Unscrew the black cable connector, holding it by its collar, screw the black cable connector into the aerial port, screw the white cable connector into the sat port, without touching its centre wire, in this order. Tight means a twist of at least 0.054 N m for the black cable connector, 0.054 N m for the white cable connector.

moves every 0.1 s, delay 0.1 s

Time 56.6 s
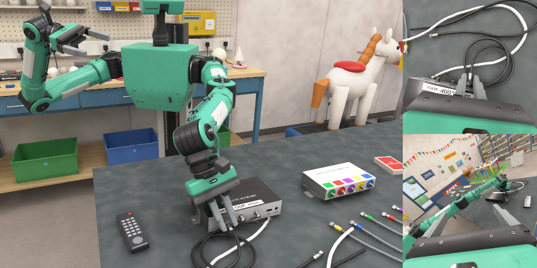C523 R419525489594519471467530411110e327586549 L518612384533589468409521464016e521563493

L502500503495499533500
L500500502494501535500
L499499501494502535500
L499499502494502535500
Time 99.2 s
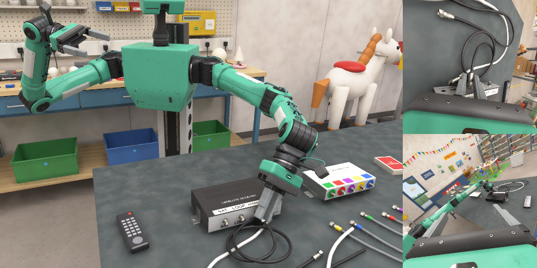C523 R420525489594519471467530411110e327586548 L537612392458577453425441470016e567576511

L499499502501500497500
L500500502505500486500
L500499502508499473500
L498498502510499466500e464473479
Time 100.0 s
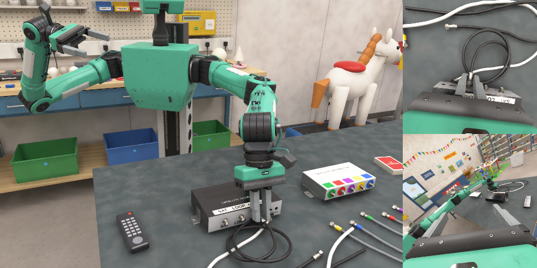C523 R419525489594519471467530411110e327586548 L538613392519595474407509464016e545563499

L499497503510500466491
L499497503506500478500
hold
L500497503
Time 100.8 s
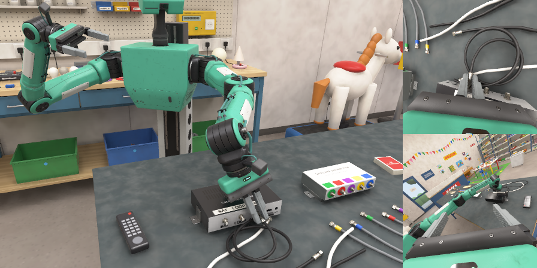C523 R419525489594519471467530411110e327586548 L538613392531592478409522464010e539563497

L499499502489500535500
L499499502490500534500
L499498502490500534500
L499498502490501534500
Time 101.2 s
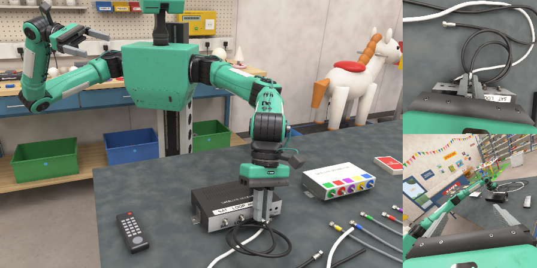C523 R419525489594519471467530411110e327586549 L537612392484591461411470465010e560569506

L499498502490501532506e526523517
L500498502494500520500
L500498502498500507500
hold
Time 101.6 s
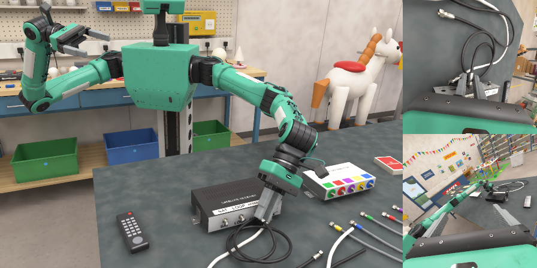C523 R420525489594519471467530411110e327586548 L537612392458577453425441470016e567575511

L499499501501500497500
L500500502504500486500
L500499502508499474500
L499498502510499466500
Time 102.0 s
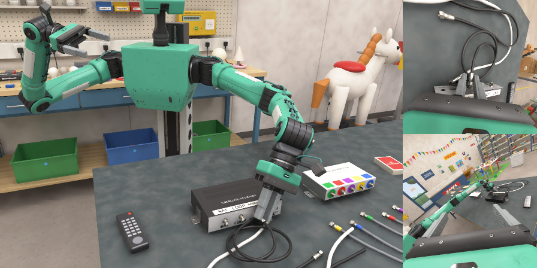C523 R420525489594519471467530411110e328586548 L538613392473587458416458467016e563571508

L499498502511499464500
L500498502511500464500
L501498502511500465500
L501498502511500465500
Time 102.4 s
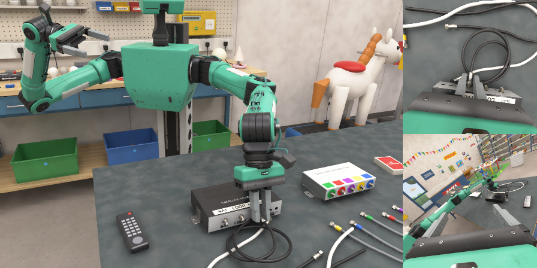C523 R419525489594519471467530411110e327586548 L538613392513595472407502464016e550565501

L499497503510500466491
L498497503506500478500
L500497503502500491500
hold
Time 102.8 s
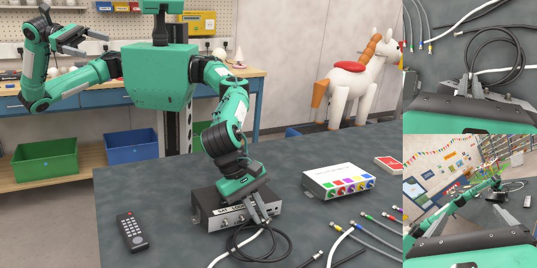C523 R419525489594519472467530411110e328586548 L538613392548586483415540466010e527563494

hold
hold
hold
L499497503
L498497504
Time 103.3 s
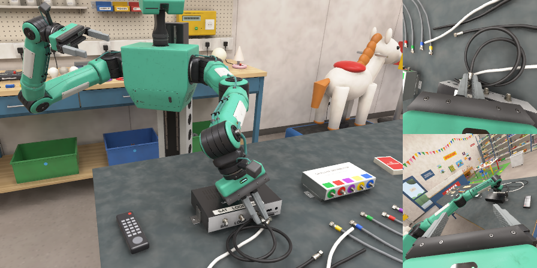C523 R419525489594519471467530411110e327586549 L538613392548586483415540466010e527563494

L498496504
hold
hold
L498497504496500514500e521496503
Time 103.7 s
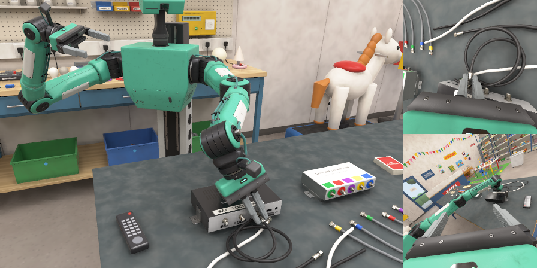C523 R419525489594519471467530411110e327586548 L538613392548586483415540466010e528563494

L498497504492499528500
L499497504490499534500
R500499502 L498497504490500534500
L498497503490501534500
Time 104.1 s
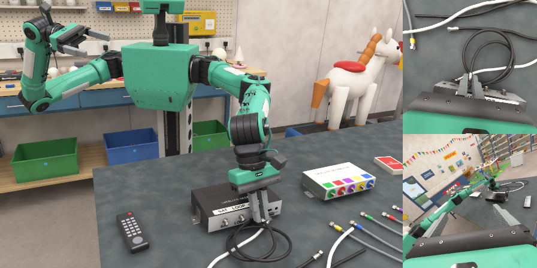C523 R420525489594519471467530411110e327586549 L538613392514595472407502463010e545563499

L498497503490501535500
L498497503490501535500
L498497503491501532510
R498499502 L499496503494500520506
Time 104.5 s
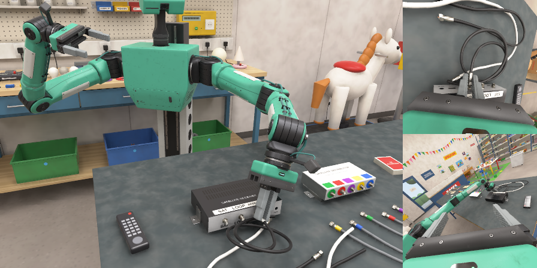C523 R420525489594519471467530411110e327586549 L537612392463581455421447469012e566574510

L499497503498500507500e502503501
L499498502
L499500501501500497500
L499500502505500486500
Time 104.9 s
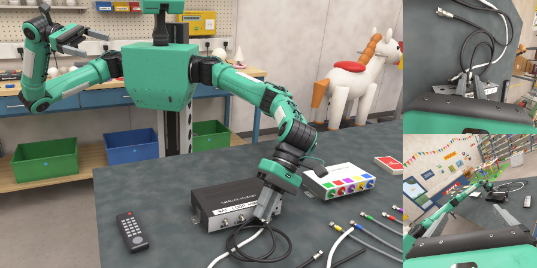C523 R419525489594519471467530411110e327586549 L537612392459578454424442470016e567575511

L500499502509500474500
L499497502510499467500
L500497502510499464500
L500498502511500464500
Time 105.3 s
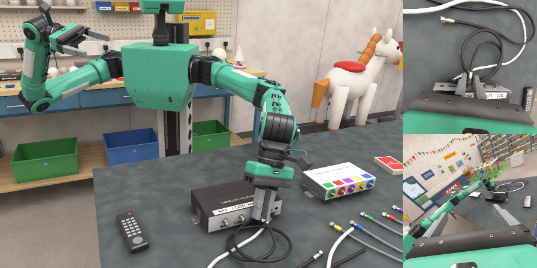C523 R419525489594519471467530411110e327586549 L537612393495594466408483464016e555566503

L500498502511500464500
L500498503511500464500
L500496503510500467491
L499496503506500478500
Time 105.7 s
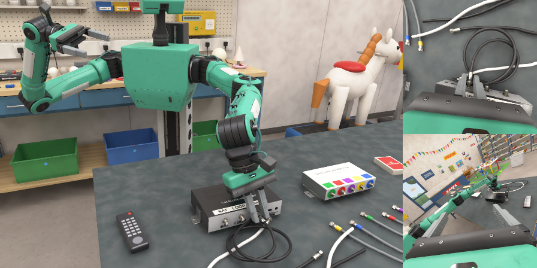C523 R419525489594519471467530411110e327586548 L537612393541590482412533466015e531563495

R500499502
hold
L500497503499500502500
L500498503496500514500e522496504
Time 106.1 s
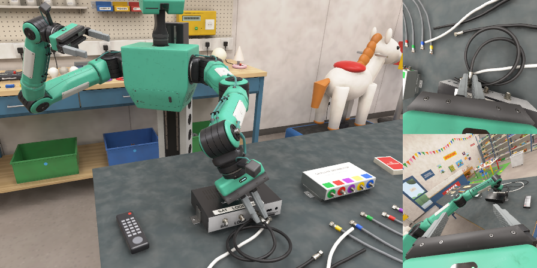C523 R419525489594519471467530411110e327586549 L538612393547587484415540466010e528563494

L499499503492499527500
L500499503490500533500
L499499502490500534500
L499499502490500534500
